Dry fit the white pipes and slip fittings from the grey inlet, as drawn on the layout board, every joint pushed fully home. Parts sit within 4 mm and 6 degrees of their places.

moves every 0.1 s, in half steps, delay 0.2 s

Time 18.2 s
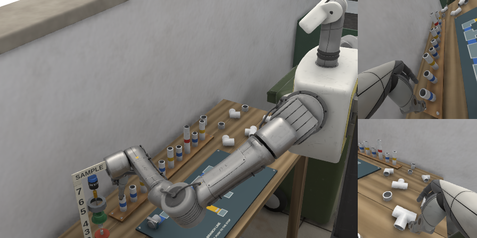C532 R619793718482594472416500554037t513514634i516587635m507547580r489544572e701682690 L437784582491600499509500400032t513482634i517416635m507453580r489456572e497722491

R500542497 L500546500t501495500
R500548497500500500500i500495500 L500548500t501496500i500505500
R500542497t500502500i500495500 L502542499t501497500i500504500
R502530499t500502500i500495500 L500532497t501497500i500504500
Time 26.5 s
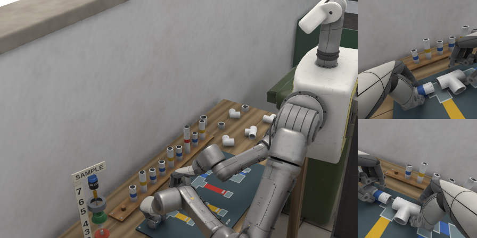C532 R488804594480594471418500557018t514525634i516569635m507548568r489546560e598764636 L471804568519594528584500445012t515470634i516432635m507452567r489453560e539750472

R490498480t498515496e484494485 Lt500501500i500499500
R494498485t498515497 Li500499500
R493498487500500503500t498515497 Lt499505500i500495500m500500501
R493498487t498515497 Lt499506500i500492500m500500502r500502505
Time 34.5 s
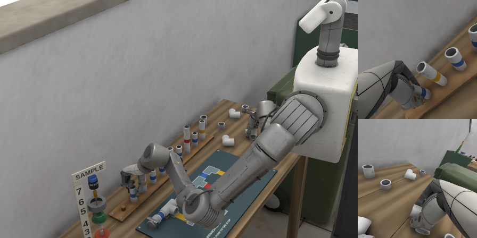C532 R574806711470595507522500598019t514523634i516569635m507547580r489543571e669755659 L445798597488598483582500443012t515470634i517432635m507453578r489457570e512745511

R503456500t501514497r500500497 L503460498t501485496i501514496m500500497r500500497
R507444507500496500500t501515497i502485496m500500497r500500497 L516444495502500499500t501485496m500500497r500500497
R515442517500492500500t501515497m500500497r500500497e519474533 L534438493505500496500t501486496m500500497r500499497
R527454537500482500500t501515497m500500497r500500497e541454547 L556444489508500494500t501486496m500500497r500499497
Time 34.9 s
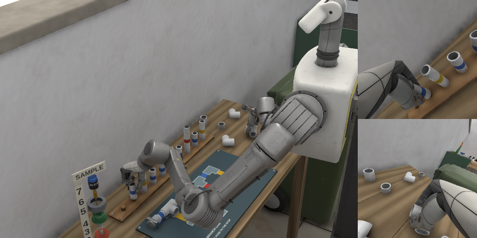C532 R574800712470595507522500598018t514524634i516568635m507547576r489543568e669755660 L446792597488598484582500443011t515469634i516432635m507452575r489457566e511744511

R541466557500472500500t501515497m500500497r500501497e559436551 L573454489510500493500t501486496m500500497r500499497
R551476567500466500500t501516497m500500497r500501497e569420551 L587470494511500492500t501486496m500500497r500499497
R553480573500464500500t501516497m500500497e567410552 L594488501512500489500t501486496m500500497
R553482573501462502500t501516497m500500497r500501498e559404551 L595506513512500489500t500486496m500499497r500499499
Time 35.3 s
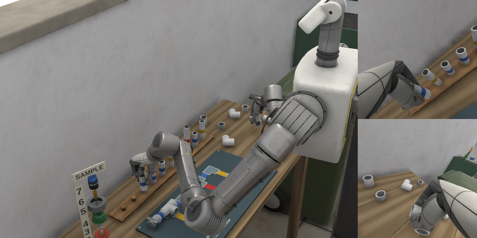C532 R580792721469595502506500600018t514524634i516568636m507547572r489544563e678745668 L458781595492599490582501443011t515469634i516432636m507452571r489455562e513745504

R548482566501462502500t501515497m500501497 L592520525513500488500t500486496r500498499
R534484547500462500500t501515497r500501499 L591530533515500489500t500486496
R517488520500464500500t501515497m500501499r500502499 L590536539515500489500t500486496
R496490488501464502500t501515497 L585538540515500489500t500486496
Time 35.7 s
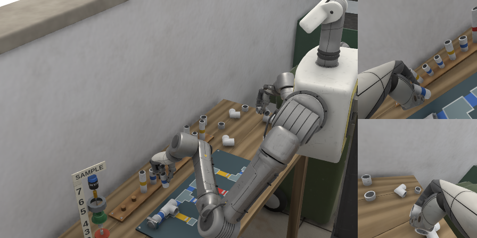C532 R591789735470595493478500597018t514524634i516568636m507548568r489545561e691725679 L479783600499600500582500443011t515469634i516432636m507451568r489453560e522752502

R477492462501464502500t501515497 L579538534513500491500t500486496e548528512
R464496440500462500500t501515497 L556538516510502493500t500486496
R453498425500462500500t501515497 L525538497506500495500t500486496
R448498421500462500500t501515497e477484529 L495530476t500486496i503515495
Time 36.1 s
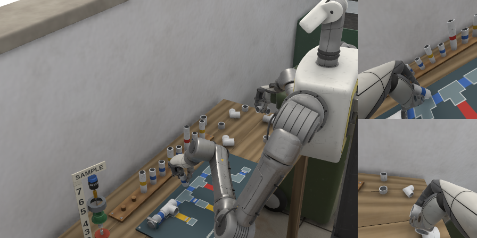C532 R587787730473595484448500586018t514524634i516568636m507548568r489547560e693712687 L498793608507599510582500443011t515469634i516432636m507451568r489453560e536760504

R448496421500462500500t501515497e472484533 L479522461t500486496
R450496420500464500500t501515497e467486533 L472520454497502502500t500486496
R450498420498464501500t501515497e463488534 L473520456492500506500t500486496
R448498421498462501500t501515497e456494534 L476526460t500486497i501514496
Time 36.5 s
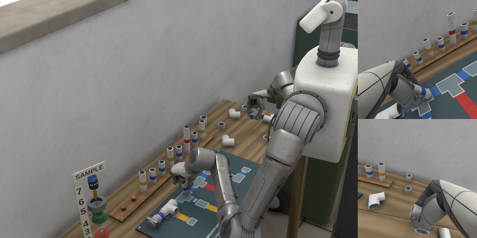C532 R578787715478595479429500571018t514524634i516568636m507548568r489547560e689710692 L495798603507599511582500443012t515469634i517432635m507451568r489453560e538760500

R449498423498462501500t501515497 L479528468500500500500t500486497
R449496419498462501500t501515497 L486516478511500492500t500486496
R449496419499462498500t501515497 L492506486518500487500t500486496
R449496419499462498500t501515497 L497500492514500492500t500486496
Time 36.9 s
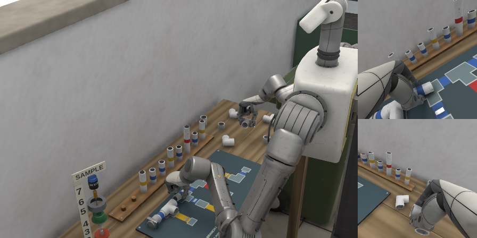C532 R567787698484595473413499548018t514524634i516568636m507548568r489547560e681709698 L490804596506599509582500443012t515469634i516432635m507451567r489453560e537759494

R448498421500462500500t501515497 Lt500486496
R448498421500462500500t501515497 L502498499t500486496
R447496420498462501500t501515497 Lt500486496
R449496419498462501500t500515497 Lt500486496
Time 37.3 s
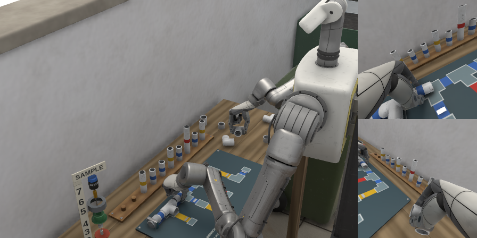C532 R556788681493595470402500522018t514524634i516568636m507548568r489547560e668710705 L490804595511598517582500443011t515469634i516432636m507451567r489453560e538758490

R449500419500462500500t500515497 Lt500486496
R446502418500462500500t500515497 Lt500486496
R444504419499462498500t500515497 Lt499486496
R445504421499464498500t500515497 Lt499486496
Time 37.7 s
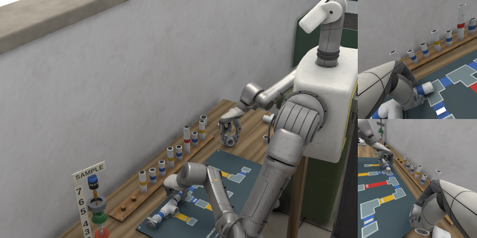C532 R545788664501595469400499494018t514524634i516568636m507548568r489547560e651713709 L490804595511598517582500443011t515469634i516432636m507451567r489453560e538758490

R447506420500464500500t500515497 Lt499486496
R447508420500462500500t500515497 Lt499486496
R448508421500462500500t500515497 Lt499486496
R448508421500462500500t500515497 Lt499486496
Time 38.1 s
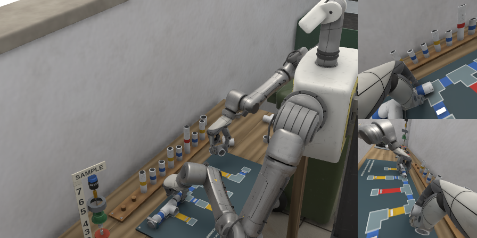C532 R534790647510595471406500466018t514524634i516568636m507548568r489547560e629716711 L490804595511598517582500443011t515469634i516432636m507451567r489453560e538758490

R448508421501462502500t500515497 Lt499486496i503515495
R448508421501464502500t500515497 Lt499486496
R448508421500464500500t500515497 Lt499486496
R451506425500466500500t500515497e387490453 Lt499486496i502514495
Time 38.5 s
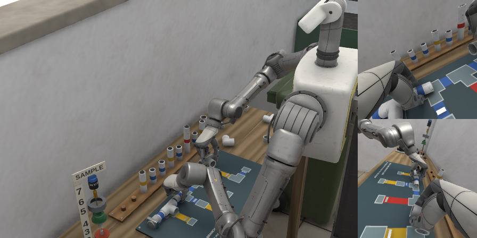C532 R522792631518595475419500441018t514524634i516568636m507548568r489547560e605717707 L490804595511598517582500443011t515469634i517432636m507451567r489453560e538758490

R455506431500468500500t500515497 Lt499486496
R462506441500472500500t500515497 Lt499486496
R470504452500478503500t500515497 Lt499485496i501513496
R484500475500488503500t500515497 Lt499485496
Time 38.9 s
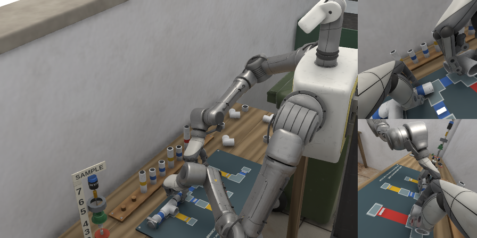C532 R512795615524595480437500423018t514524634i516568636m507548568r489547560e582716697 L490804595511598517582500443012t515470634i518433635m507451567r489453560e538758490

Rt500515497 Lt499485496
Rt500515497 Lt499485496
Rt500515497 Lt499485496
Rt500516497 Lt499485496
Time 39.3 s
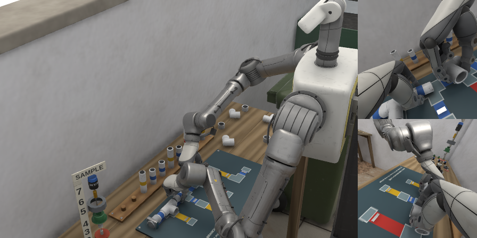C532 R509795611525595482443499418018t514524634i516568636m507548568r489547560e574717691 L490804595511598517582500443012t515470634i517433635m507451567r489453560e538758490

Rt500516497 Lt499485496
Rt500516497 Lt499485496
Rt500515496 Lt499485496
R504498499t500515496 L503498500t499485496
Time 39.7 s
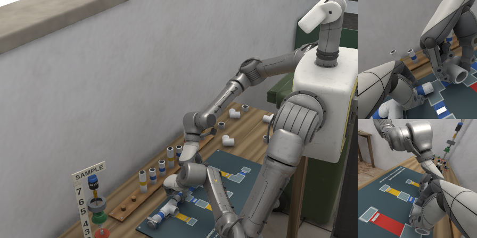C532 R509795611525595482443499418018t514524634i516568636m507548568r489547560e574717691 L490804595511598517582500443012t515470634i517433635m507451567r489453560e538758490

R506498501t500515496 Lt499485496
Rt500515497 L503498500t499485496
Rt500515497 Lt499485496
Rt500515497 Lt499485496
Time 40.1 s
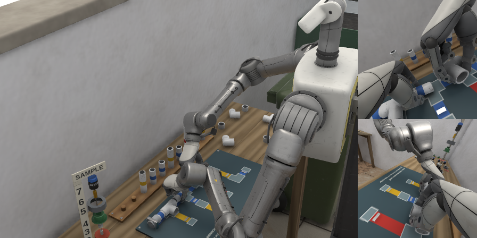C532 R509795611525595482443499418018t514524634i516568636m507548568r489547560e574717692 L490804595511598517582500443012t515470634i517433635m507451567r489453560e538758490

Rt500515497 Lt499485496
R500508497500502500500t500515497 L502500499500498500500t499485496
R497522492500506500500t500515497 L499502496500496500500t499485496
R496532488500508500500t500515497 L497502492500496500500t498485496
R495536486500508500500t500515497 L495500489t498485496
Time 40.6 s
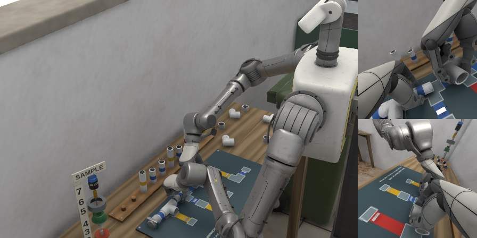C532 R509797611525595481442499419018t514524634i516568636m507548568r489547560e574717691 L490804595511598517583500444012t515470634i517433635m507451567r489453560e539758490

R491528484501506502500t500515497 L493498487502498499500t498485496
R488516479t500515497 L492498486505498496500t498485496
R490504483t500516497 L492498486508500494500t498485496
R495498489t500516497 L494498485511500492500t498485496
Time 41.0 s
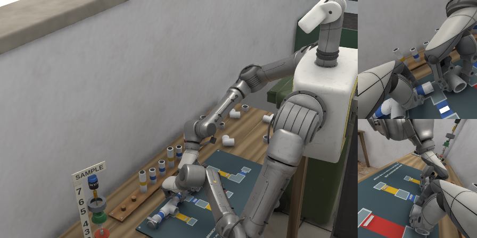C532 R507804608524595480438500422018t514524634i516568636m507548568r489547560e574722687 L488804593512598518584500445012t515470634i517433635m507451567r489453560e539758489

R500498497t500516497 L492498486513500493500t498485496
Rt500515497 L493498487511500495500t498485496
Rt500515497 L497496492509500496500t498485496
Rt500515497 L499496496t498486496
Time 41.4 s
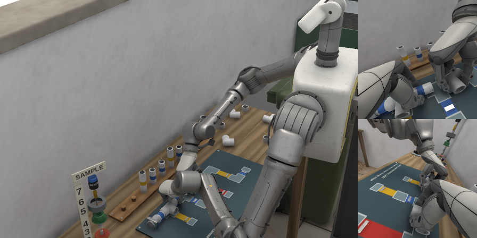C532 R505804606524595481438500422018t514524634i516568636m507548568r489547560e572723685 L486804590517595526584500445012t515470634i517432635m507451567r489453560e539756484

Rt500515497 Lt498486496
Rt500515497 Lt498485496
Rt500515497 Lt498485496
Rt500515497 Lt498485496
Rt500516497 Lt498486496
R498498494t500516497 Lt499493498i501507498
R491498484t500516497 Lt500499500i500501500
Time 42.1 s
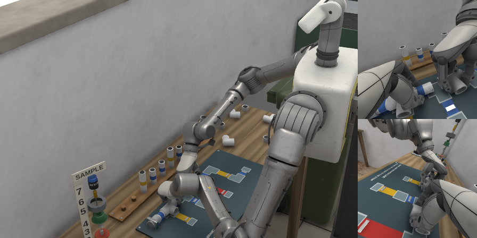C532 R505804606524595481438499422018t514524634i516568636m507548568r489547560e573723685 L486804590518594529584501445012t515470634i517432635m507451567r489453560e539755482

R488498477500502500500t500515497 Lt500501500i500499500
R487500475t500515497
R489500478t500515496 Lt500501500i500499500
R490498483500500500500t499515497e481496484 Li500499500
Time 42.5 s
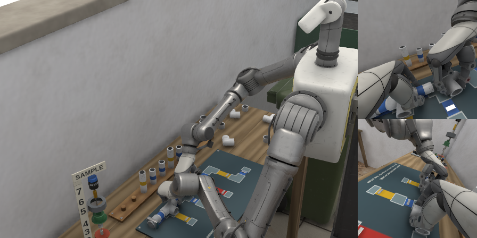C532 R503804602524595480437500422018t514524634i516568636m507548568r489547560e571724683 L486804589518594529584501445014t515471634i516431636m507451567r489453560e539755482

R492498486t499515497 Lt499505500i500495500m500500501
R493498487t499516497 Lt499506500i500492500m500500502r500502505
R495500486t499516497 Lt500504500m500502508
R493498487t499516497 Lm500501509r500501506
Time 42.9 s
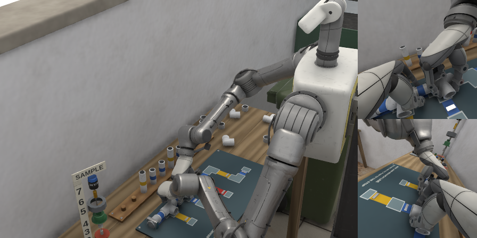C532 R500804599524595480437500422018t514524634i516568636m507548568r489547560e567724679 L486804589518594529584501445019t514474634i516427635m507451568r489453560e539755482

R497498492t499515497 Lm500501508r500501506
Rt499516496 Lm500500505r500501505
Rt499516496i502486496 Lr500501504
Rt499516496
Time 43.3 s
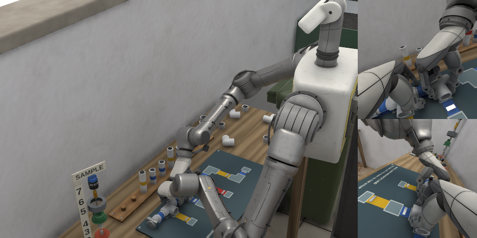C532 R499804597524595480437500422018t514524634i516568636m507548568r489547560e566724677 L486804589518594529584501445023t514477634i516422636m507453579r489456569e539755482

Rt499516497
Rt499516497
Rt499516497
R502498499501500502500t500508498i501493498 L499490496t500503500i500497500
R503498498502500503500t500501500i500501500 L495472489t499506500i500494500
R503498498502500503500t500499500 L491456484t499505500
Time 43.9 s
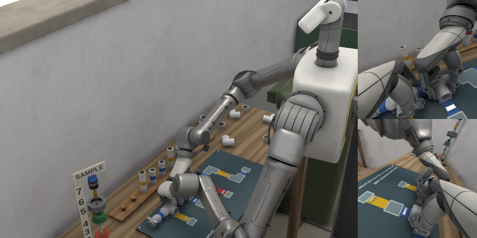C532 R499804597524595480437500422019t514523634i516568636m507548568r489547560e566724677 L486804589518594529584501445023t514477634i517422636m507453580r489456571e539755482

Ri500501500 L489444485498500501500
Ri500501500 L492452489e469478488
Rt500500499 L498474497
Rt500496500i500505500m500500501 L500492500
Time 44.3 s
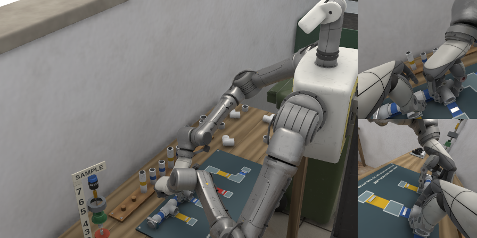C532 R499804596522596482437500422022t514521634i516569636m507548568r489547560e566724677 L483794586518594528584501446032t513482634i516416636m507453580r489456571e534751478

Rt499493500i500511500m500498504r500498505
R503488500t499491500i500514500m499498508
R503468500t499492500i500513500m499499508r500499506
R507452507501498502500t500496500m500500507r500499506
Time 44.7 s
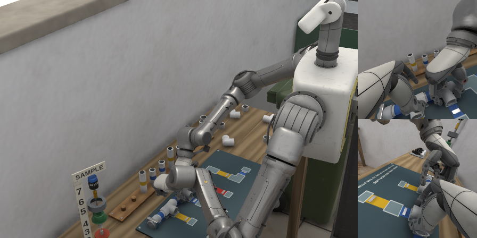C532 R499804596523596482437500422030t513516634i516577636m507547571r489545563e566724677 L483793586518594528584501446032t513482634i516416636m507453580r489456571e534750477

R513446515501496502500t500499500m500501504r500499505
R526454533500492500500t500502500r500499504
R545470559499486498500t501503500m500501501
R557482579499482498500m500500501 L501480512495500504500
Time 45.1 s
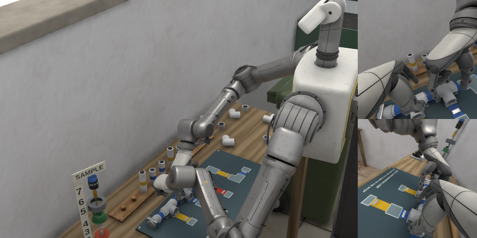C532 R501794599522596483439500421040t512511634i516588636m507547579r489544570e567720682 L483793586518594528584501445032t513482634i516416636m507453580r489456571e534750477

R566486588499480498500t500502500e542464558 L496450532487502507500
R567488590499478498500 L493434555481502511500
R566490591499478498500 L489440574478502514500
R566490591499478498500 L486456587476500515500
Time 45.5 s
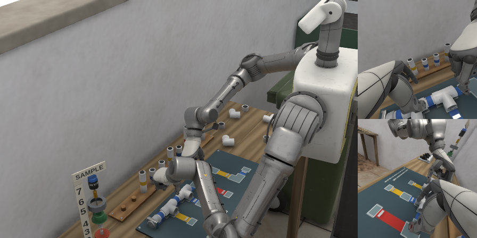C532 R513790615524596486450500414038t513514634i516588636m507547580r489544571e575713694 L482786590515596523583500445032t513482634i516416636m507453580r489456571e530750481

R567490590500478497500 L485472595477502516500
R567490590500478497500e549470536 L487486601477502516500
R568490587500478497500 L486496604477502516500
R568490587500478497500 L485506599477502516500
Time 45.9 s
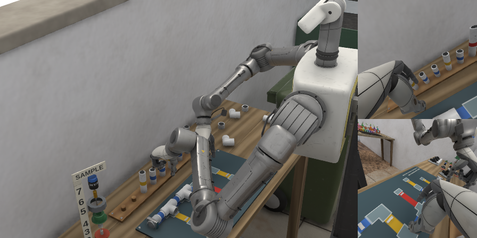C532 R528788637526596490466499406037t513514634i516588636m507547580r489544571e590705707 L477779611503600504583500444032t513482634i516416636m507453580r489456571e515748510

R568492587500478497500 L485516592479502515500
R568494587499478498500 L489520580483502515500e489474601
R568498587500478497500 L491524563487500512500e496476584
R566498585500478497500 L494520539490500510500
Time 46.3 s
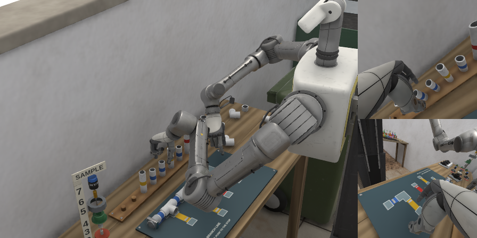C532 R541786654528596494479499402037t513514634i516588636m507547580r489544571e599701712 L474781629493599489582499443032t513482634i516416636m507453580r489456571e512745530

R568498584500478497500e535478514 L498510514
R570498583502478499500e537478513
R568498584502478499500e535478511
R568500584502478499500e533484508 L500498497
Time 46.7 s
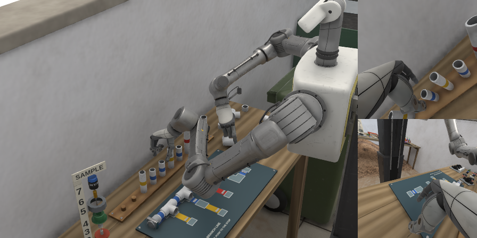C532 R557786676529596499497499400037t513514634i516588636m507547580r489544571e613694717 L473784637488598482582500443032t513482634i516416636m507453580r489456571e512742543

R568500587500478497500e532484507
R568500587500478497500e526482506
R569500586500478497500
R569498586502478499500
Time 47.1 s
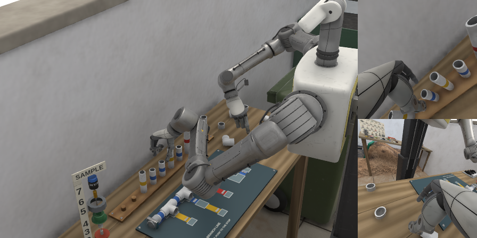C532 R571786695529596503513499401037t513514634i516588636m507547580r489544571e621690719 L473784637488598483582500443032t513482634i516416636m507453580r489456571e512742543

R571498584502478499500
R571498584502478499500
R569500586502478499500
R569498586502478499500e516492501
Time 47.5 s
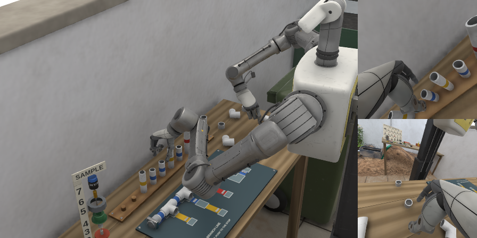C532 R584786711528596507527499404037t513514634i516588636m507547580r489544571e627687720 L473784637488598483582500443032t513482634i516416636m507453580r489456571e512742542

R569498586502478499500e513490501
R569498586502478499500
R569500586502478499500
R569498586503478498500
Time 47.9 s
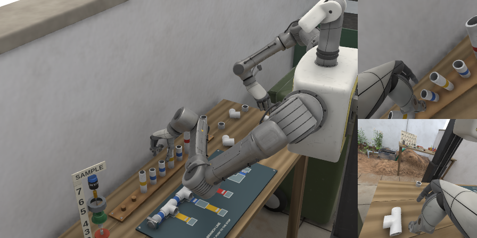C532 R600786733527596512544499410037t513514634i516588636m507547580r489544571e633684720 L473784637488598483582500443032t513482634i516416636m507453580r489456571e512742542

R571498584503478498500
R570500583502478499500
R566500581502478499500
R554500562502478499500e497508500
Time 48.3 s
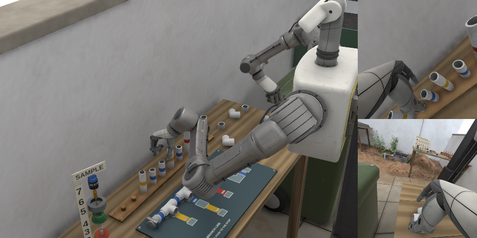C532 R613786749525595516556499417037t513514634i516588636m507547580r489544571e636684720 L473784637488598483582500443032t513482634i516416636m507453580r489456571e512742542

R536504536502478499500e497506500
R510508503503478500500e500502500
R485514466503478500500
R467516440502480499500
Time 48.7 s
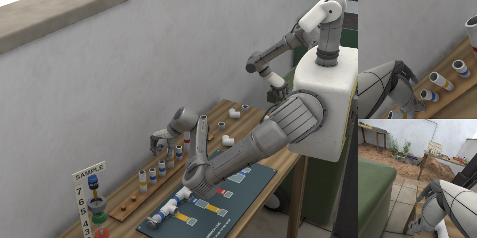C532 R622788761523595520568499427037t513514634i516588636m507547580r489544571e637685720 L473785637488598483582500443032t513482634i516416636m507453580r489456571e512742542

R456516426502480499500
R455516427500482500500
R462514436500486500500
R474510454500492500500
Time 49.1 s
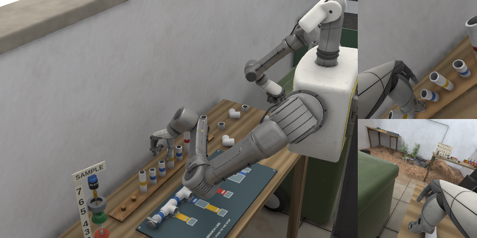C532 R615791749519595524579500438037t513514634i516588636m507547580r489544571e638685720 L473784637488598483582500443032t513482634i516416636m507453580r489456571e512742542

R488504477
hold
hold
hold
